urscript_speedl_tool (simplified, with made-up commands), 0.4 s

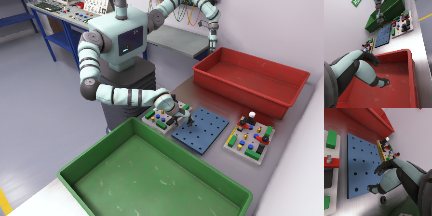R 81 690 643, 0 100 0, 100 0 7, 40, tips 13 13 104, 20 65 105, 6 66 105. L 292 565 1170, 0 100 0, -2 0 100, 50, tips 13 -8 104, 20 -70 105, 5 -71 105. Base. Camera 783, -2 67 74, 100 3 0

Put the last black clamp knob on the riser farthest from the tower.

right: speedl(in_tool([-0.163, 0.023, 0.013, -0.02, 0.00, 1.17]), a=5)
right: rq_move(128)
right: set_thumb([0.000, 0.000, 0.000])
right: set_index([0.000, 0.000, 0.000])
right: set_middle([0.000, 0.000, 0.000])
left: speedl(in_tool([0.000, 0.000, 0.000, 0.00, 0.00, 0.00]), a=5)
left: rq_move(97)
left: set_thumb([0.000, 0.000, 0.000])
left: set_index([0.000, 0.000, 0.000])
left: set_middle([0.000, 0.000, 0.000])
set_base([0.000, 0.000, 0.000])
